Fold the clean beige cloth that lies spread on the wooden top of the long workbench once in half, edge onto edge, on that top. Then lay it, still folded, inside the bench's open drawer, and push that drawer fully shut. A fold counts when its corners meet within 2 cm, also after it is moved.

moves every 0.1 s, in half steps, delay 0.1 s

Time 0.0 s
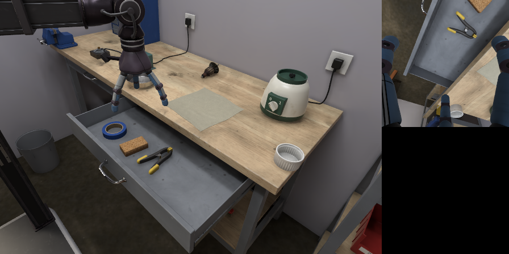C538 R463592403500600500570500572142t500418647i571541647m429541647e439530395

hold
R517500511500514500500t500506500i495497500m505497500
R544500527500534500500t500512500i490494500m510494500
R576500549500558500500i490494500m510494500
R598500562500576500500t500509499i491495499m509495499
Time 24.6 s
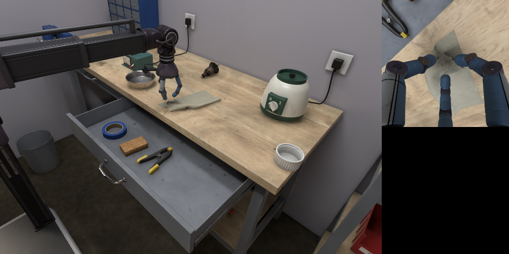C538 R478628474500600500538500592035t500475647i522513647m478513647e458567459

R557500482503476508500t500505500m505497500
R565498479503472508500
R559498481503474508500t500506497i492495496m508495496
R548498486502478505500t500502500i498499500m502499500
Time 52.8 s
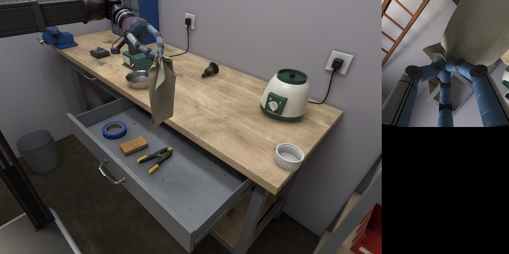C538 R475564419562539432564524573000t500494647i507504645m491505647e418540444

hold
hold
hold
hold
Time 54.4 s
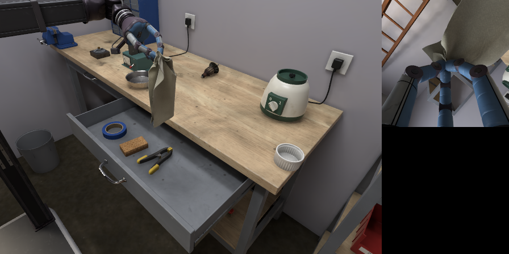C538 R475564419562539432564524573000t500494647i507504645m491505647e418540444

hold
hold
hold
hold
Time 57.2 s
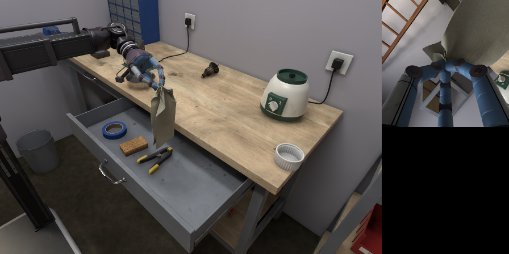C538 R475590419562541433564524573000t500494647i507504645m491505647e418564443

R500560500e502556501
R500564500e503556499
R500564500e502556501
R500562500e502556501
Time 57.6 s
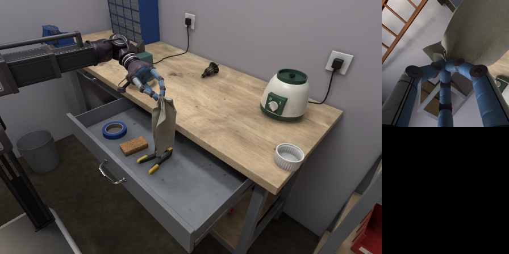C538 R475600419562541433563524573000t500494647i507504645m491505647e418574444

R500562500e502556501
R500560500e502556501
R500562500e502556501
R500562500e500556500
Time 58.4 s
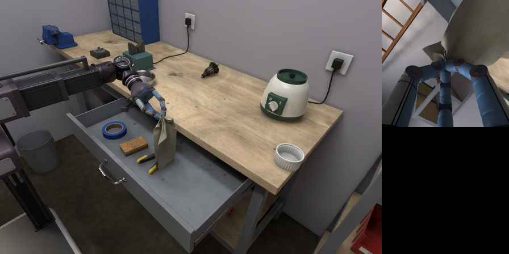C538 R475620419562540433564524573000t500494647i507504645m491505647e418594444

R498532499e499536502
R500518500e501520503
R500506500
hold
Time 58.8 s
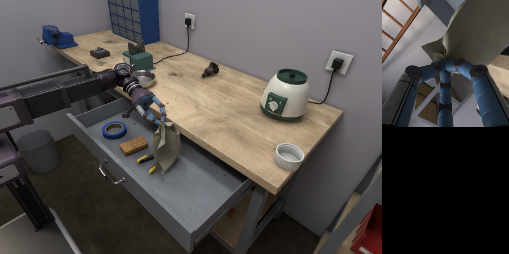C538 R475625419563539433564524573000t500494647i507504645m491505647e418601444

hold
hold
hold
hold
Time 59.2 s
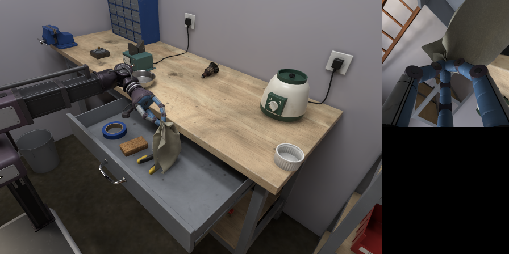C538 R475625419563539433564524573000t500494647i507504645m491505647e418601444

hold
hold
hold
hold
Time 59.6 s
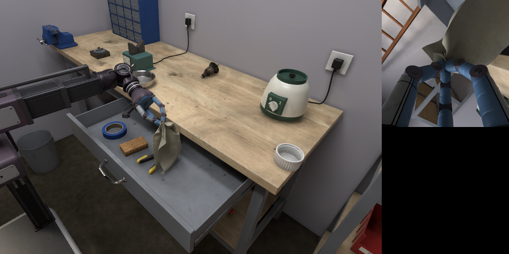C538 R475625419563539433564524573000t500494647i507504645m491505647e418601444

hold
hold
hold
hold
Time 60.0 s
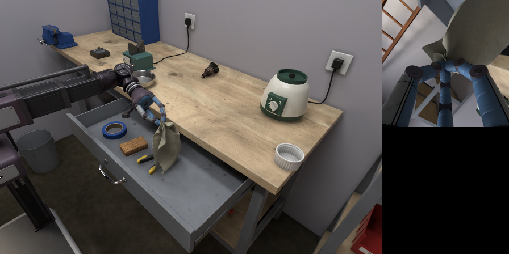C538 R475625419563539433564524573000t500494647i507504645m491505647e418601444

hold
hold
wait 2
R521506477504502502500
R543516452510502503500
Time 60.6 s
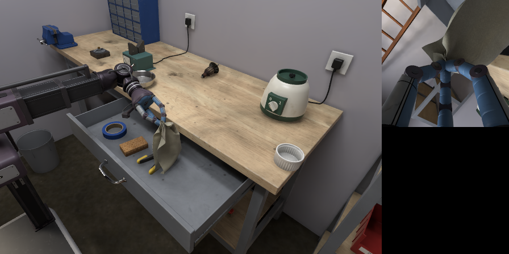C538 R475625419563539433564524573000t500494647i507504645m491505647e418601444

R568524425513504505500
R579530413517504507500
R585534406519504507500
R584540408522502509500
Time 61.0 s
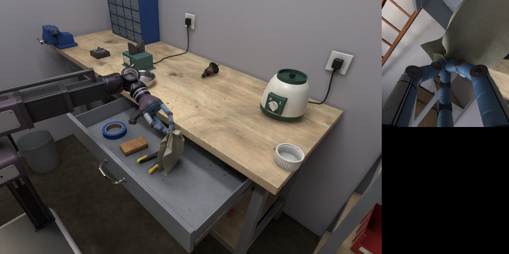C538 R484628409560545434565521573000t500494647i507504645m491505647e427601435

R575550417526502516500
R566562428532502521500
R558568436534504526500
R555568441535504527500
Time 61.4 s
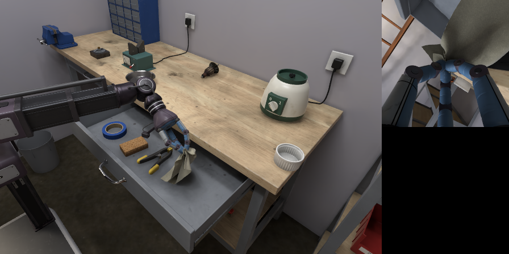C538 R497637394555559440565515575000t500494647i507504645m491505647e441601419

R553564442537504528500
R552560443537504528500
R549556444537502528500
R546552450534502529500
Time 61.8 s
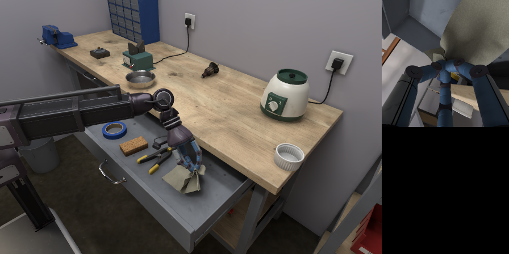C538 R506649385542578454565510576000t500494647i507504645m491505647e457601405

R537546458534502529500
R529540470534502529500
R522534475534502531500
R520526479534502531500
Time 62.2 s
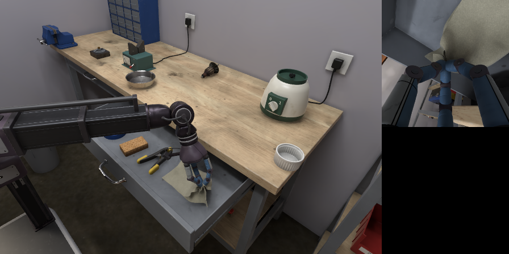C538 R513658378527592471564505576000t500494647i507504645m491505647e472601390

R520522479534502531500
R519514481534502529500
R515510483529500526500
R512504486523500521500
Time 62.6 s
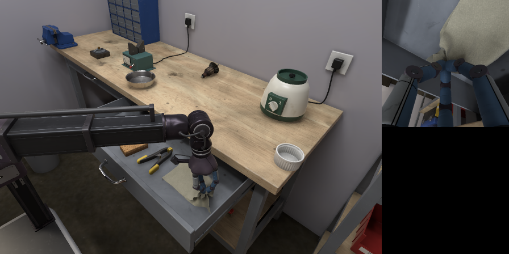C538 R516662375510599490564502576000t500494647i507504645m491506647e485601378

R506502492514500512500
hold
hold
hold
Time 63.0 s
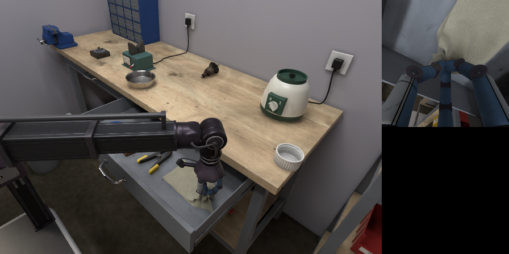C538 R517663373501600500564499576000t500494647i507504645m491506647e492601371

hold
R501504498
R501516498e502518501
R500534500e502534501
R500548500e502548501
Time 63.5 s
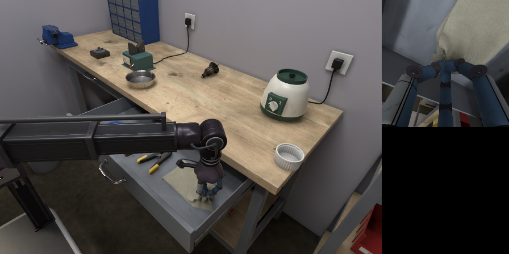C538 R517664373501600500564499576000t500494647i507504645m491506647e492602371

R500552500e502552501
R500542500e502542501
hold
hold
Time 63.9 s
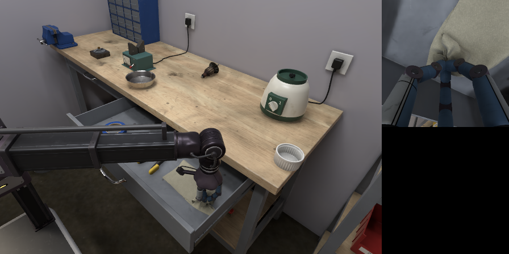C538 R517672373501600500564499576000t500494647i507504645m491506647e492610371

hold
hold
R502500496496492498500
R505500496495482497500
R508498493492472494500
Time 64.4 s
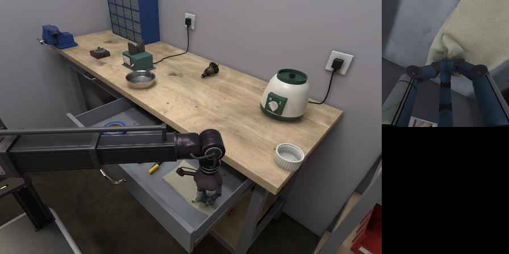C538 R517672373501600499563500578000t500494647i507504645m491506647e492611371

R511498492490468493500
R512498490488466492500
R512498490488464492500
R512498490488464494500
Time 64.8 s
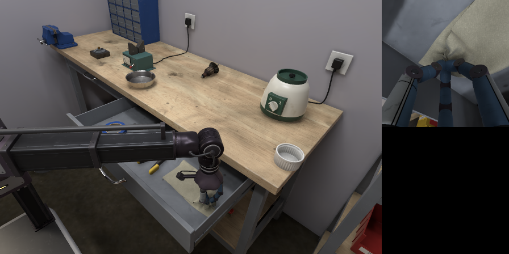C538 R519672372506600494547502588000t500494647i507504645m491506647e491611372

R512498490488464494500
R509498491488470494500
R505498494491476495500
R505498496495486497500
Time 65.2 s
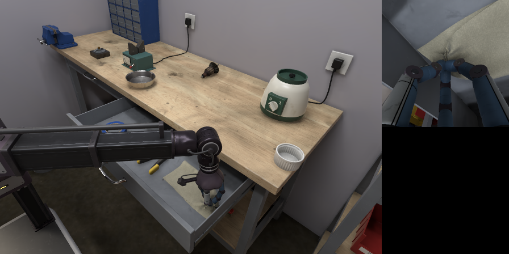C538 R521672370511599489529507595000t500494647i506504645m491505647e490611374

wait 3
Rt500524483i475486479m531482474
Rt500515489i483490487m522487482
Rt500498497i499500497m505497494
Rt500486500i511507502m491505499
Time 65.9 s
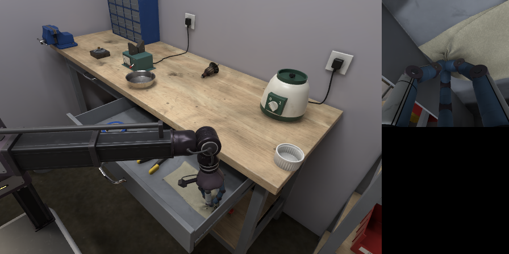C538 R522671369512599488525509596000t500494647i506503644m491505647e489611374

Rt500484501i513509503m489507500
Rt500485501i515509503m488507501
Rt500494501i507504502m494504501
Rt500499500i502501500m498501500
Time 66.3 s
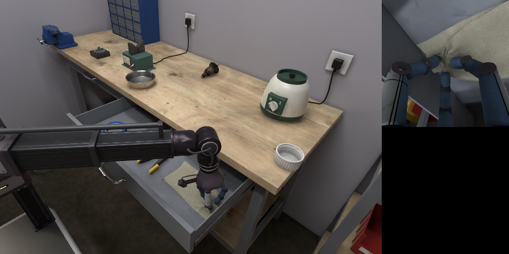C538 R522671369512599488525509596026t500479647i517510646m482510646e489611374

Rm501500500
Rt500501500
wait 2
R494496508495504493500t500494500i505503500m494503500
R487492516487508486500t500492500i507504500m492504500
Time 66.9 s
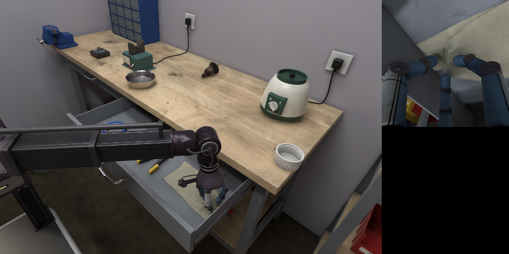C538 R522671369512599488525509596029t500478647i520511646m481511646e489611374

R482486527483512480500
R479486532486516479500
R479494541497522487500
R479502545509526500500
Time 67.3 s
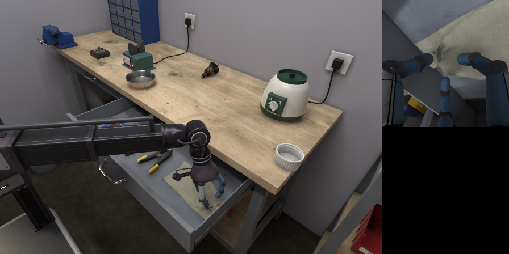C538 R519669373521595479533513593045t500470647i526515646m474515646e482611381

R483510545520528510500
R486514536525526517500
R490514528527524521500
R493510523527520523500
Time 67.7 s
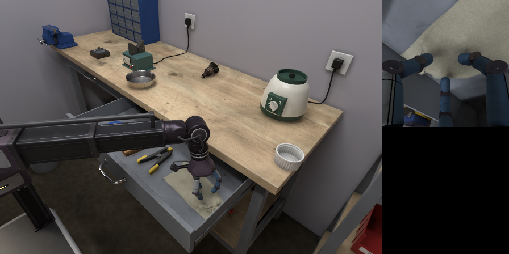C538 R516671381513598486547506588045t500470647i527515646m473515646e482611385

R495506518523518521500
R495502513519514516500
hold
hold
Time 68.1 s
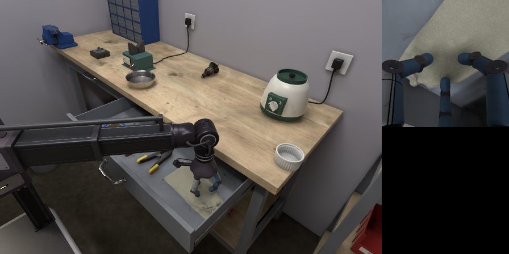C538 R514672384501600498556501583045t500470647i527515646m473515646e488611382

hold
R500500500
hold
R500502500
R500508500e503510499
R500520500e503520499
R500526500e503528499
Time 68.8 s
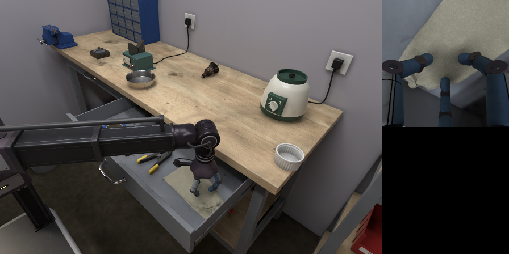C538 R514672385500600499556500583045t500470647i527515646m473515646e489611381

R500524500e503524499
R500512500
hold
hold
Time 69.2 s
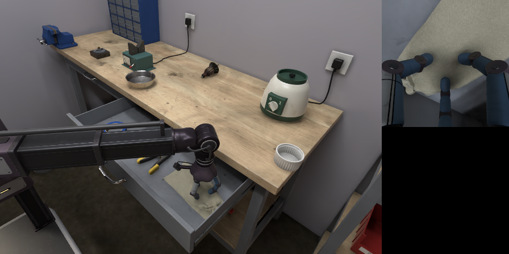C538 R514676385500600499556500583045t500470647i527515646m473515646e489615381

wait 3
R500502500
R500504500
R500506500
R500506500
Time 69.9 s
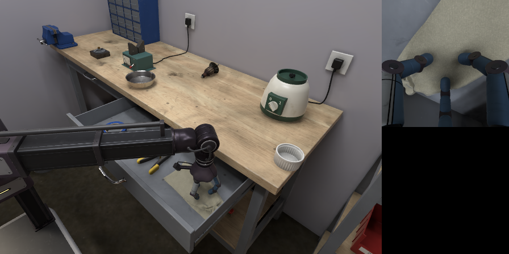C538 R514677385500600499556500583045t500470647i527515646m473515646e489615381

R500508500
R500510500
R500512500
R498512499
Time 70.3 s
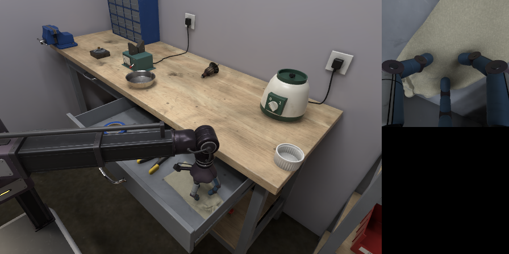C538 R514678385501600499556500583045t500470647i527515646m473515646e489616381

R500498500m500500501e500498500
R502498501t500499501
Rt500498501i501499502m500499502
hold
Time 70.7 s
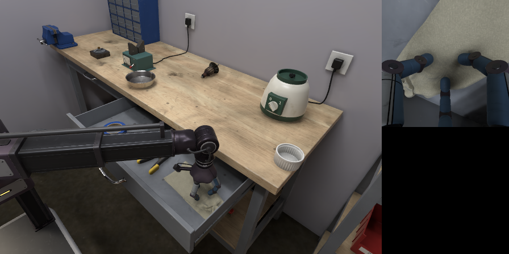C538 R514678385501600499556500583044t500470646i526515646m474515645e489617381

Rm500501502
R496500503
R491500509m499501502
R483500516i501501501
R475500523501500503500m500502502
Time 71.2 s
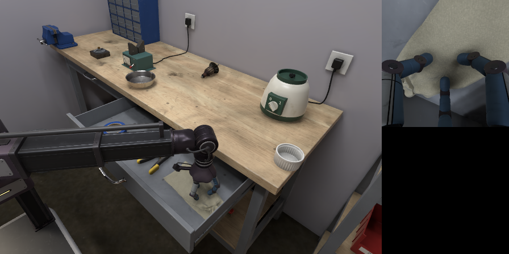C538 R514678385501600499556500583044t500469647i526514647m473514647e489616382

R473500526
R476500524m501503501
R482502518
R490502511m501504501
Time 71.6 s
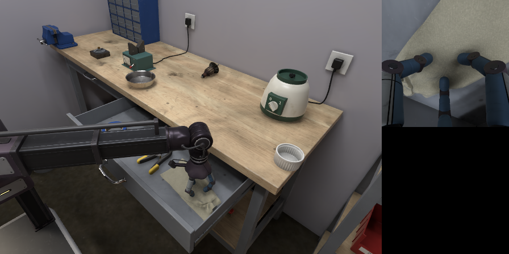C538 R510678389501600499556500583045t500469647i526515647m473514647e485616385

Ri502501500
Rm502504500
hold
hold
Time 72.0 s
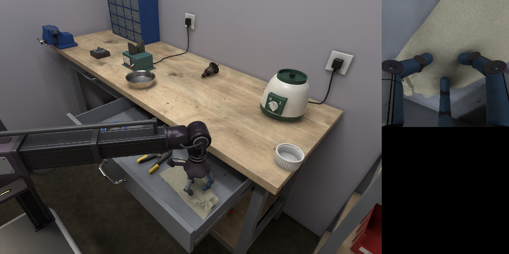C538 R509678390501600499556500583045t500469647i527515647m474515647e484616385

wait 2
R500500500
R500492500m499502501e503490499
R499480502e503480499
R499472502i500501500e503472499
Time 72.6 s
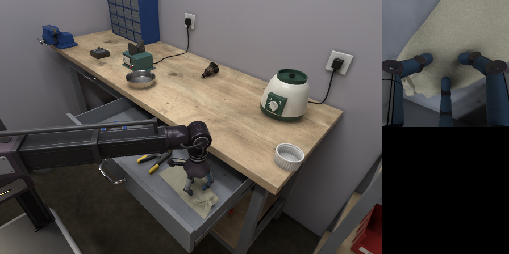C538 R509677390500600500556500583046t500469647i527516647m475517647e484616385

R500476500i499500500m499499500e503478499
hold
Ri499499500
Rm500499500
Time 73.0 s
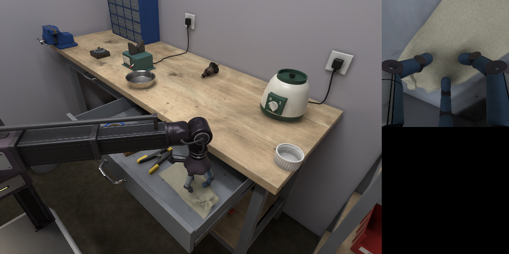C538 R509674390500600500556500583046t500469647i526516647m473516647e484612386

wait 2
R504500497500516500500t500505500i496497500m505497500
R507500495500532500500t500510500i491494500m509494500
R512500490498550499500t500512500i489493500m511493500
R515500488497562501500t500510500i492495500
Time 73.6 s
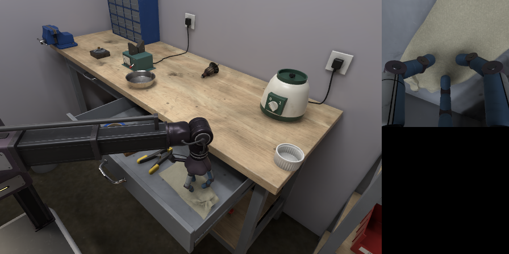C538 R509674389500600500565500576033t500476647i522512647m479512647e485612385

R515500488496568500500t500507498i491495496m510494496
R516500486496570500500t500502500i497499499m503498499
R515500488496568498500t500504498i494497497m506497497
R516500486496568498500t500511495i487493493m513493493
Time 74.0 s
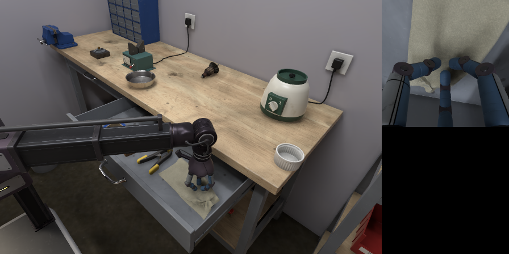C538 R512674387499600498589502545015t500483646i513508645m487507645e487612385

R515500488496568498500t500501500i501500500m500500501
R515500488495566497500t500504498i495497497m506497497
R514500489496558498500t500495503i506504504m494504504
R511500492496546498500t500500501i499500501m501499500
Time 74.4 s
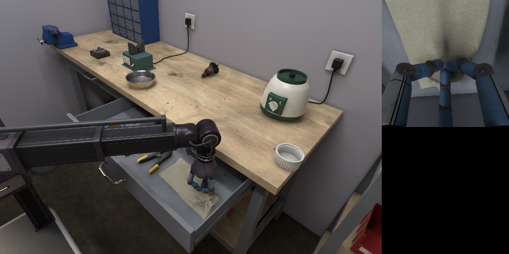C538 R515674385499600495600501507004t500489644i508504643m493504643e490612384

R507500495498528499500t500504499i494497498m506497497
Rt500498501i503502502m496502502
hold
hold
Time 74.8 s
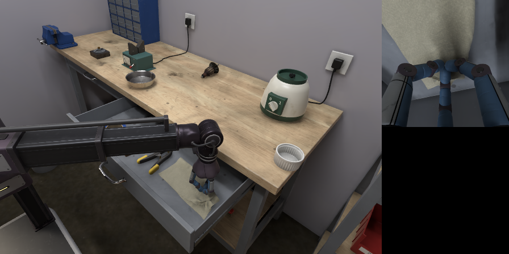C538 R516674384499600495600500491005t500488645i509505644m492504644e492612383

Rt500498501
hold
R500506500e498508499
R500514500e498516499
R500520500e498520499
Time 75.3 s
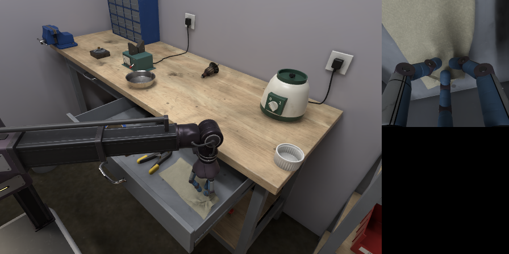C538 R516674384499600494600500491014t500485646i513507646m487507647e492612383

hold
hold
hold
hold
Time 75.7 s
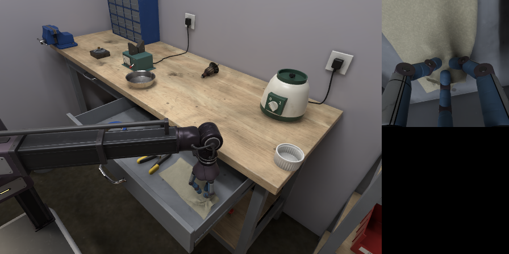C538 R516676384499600495600500491014t500485646i513507646m487507647e492615383

hold
R500502500
hold
R500506500
R500506500
R500508500
R500510500
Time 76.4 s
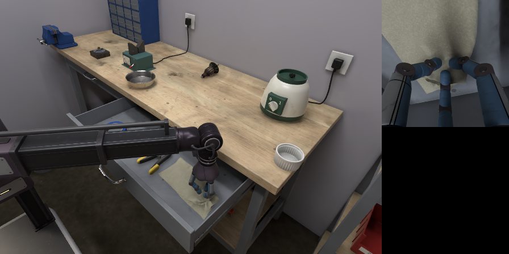C538 R516677384499600494600500491014t500485646i513507646m487507647e492616383

R500512500
R500500500e500498500
Ri502501502
Rt500499501
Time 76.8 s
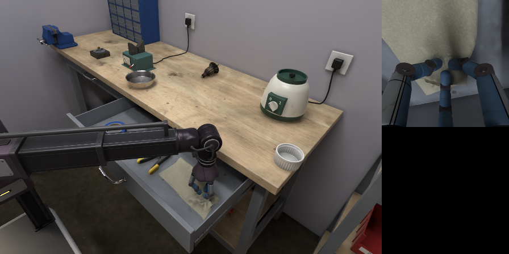C538 R516678384500600494600500491012t500486646i511507645m487507646e492617384

R500498500i503501503
Rm499501501
Rt500497500i506503502m497502501
R497500496t500496500i507504502m496503501
R497500494503500499500i508504502
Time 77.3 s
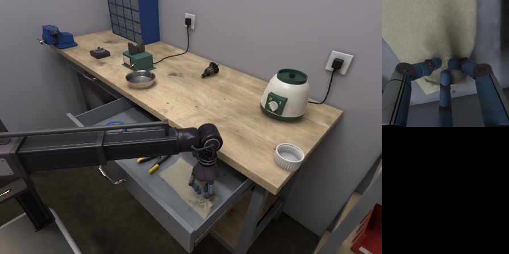C538 R516678384499600495600500491014t500484647i512507646m487507647e492616384

R495500493t500493500i511506502m493505500
R496500491504500500500t500496500
R496500491t500495500i514507502m489506500
R496500491t500498500
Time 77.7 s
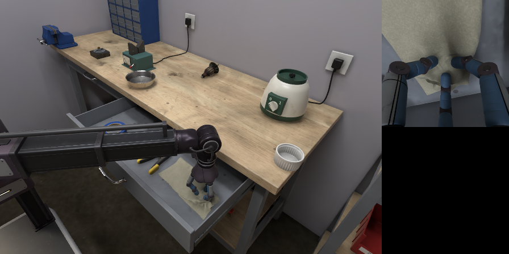C538 R515678383500600496600500491026t500478646i517510646m482511646e491616382

R495500493t500495500i515508502m489505501
R495500493503500499500i514507502m491504501
R497500494t500494500i516508502m489505501
R497500492
